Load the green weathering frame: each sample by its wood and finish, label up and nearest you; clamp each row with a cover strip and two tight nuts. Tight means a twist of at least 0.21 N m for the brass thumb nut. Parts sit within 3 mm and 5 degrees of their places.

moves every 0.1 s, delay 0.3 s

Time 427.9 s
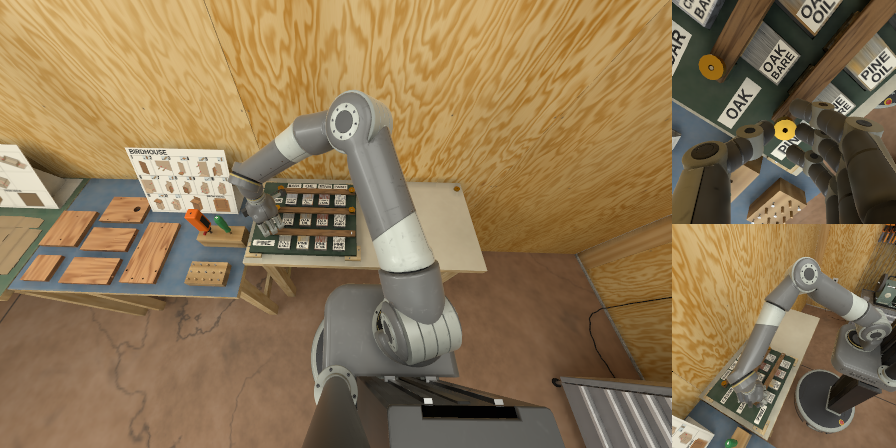C560 R435698364500600500555500417023t500477676i530514677m500523679r470514677e512570343

hold
hold
R500500499
R500503498
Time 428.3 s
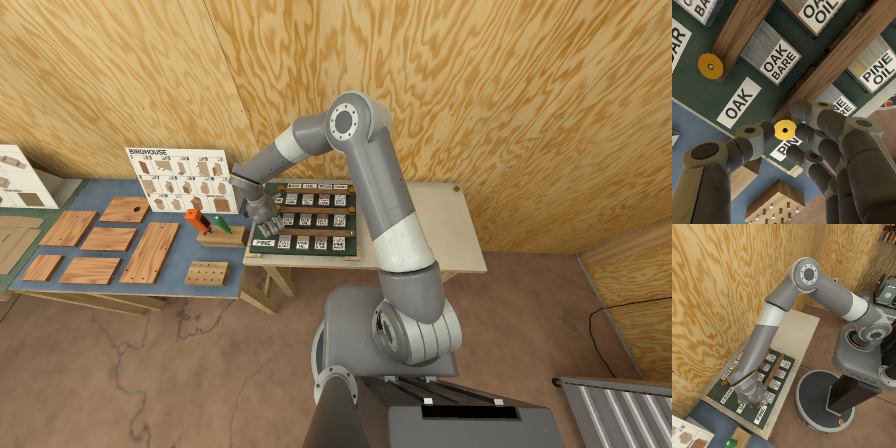C560 R435698364500600500556500417023t500477676i530514677m500523679r470514677e512570343

R500505499
R500505499
R500504500
R500505500
R500505500
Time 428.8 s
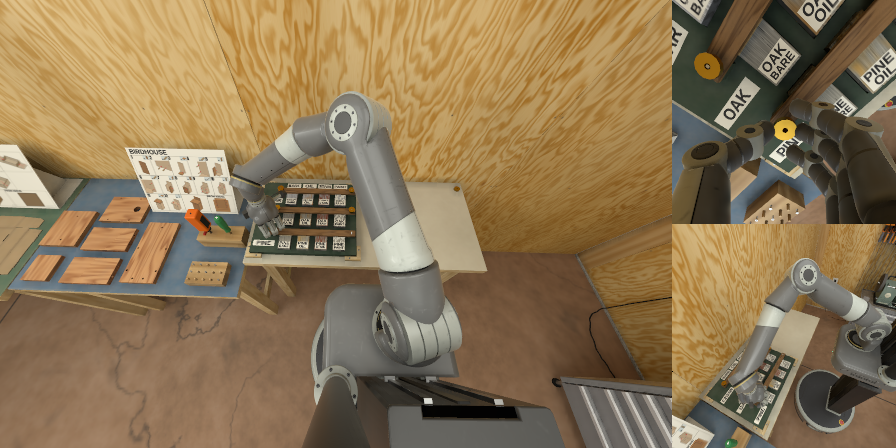C560 R435700364500600500556500417023t500477676i530514677m500523679r470514677e511571343

R500505500
R500504500
R500503500
R501502500
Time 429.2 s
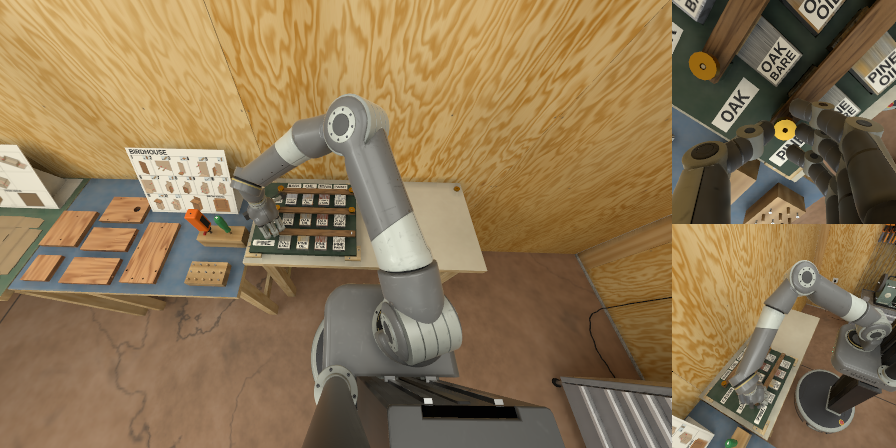C560 R435702363500600500556500417023t500477676i530514677m500523679r470514677e511572344

hold
hold
R501501500500513500500
R501501500500528500500
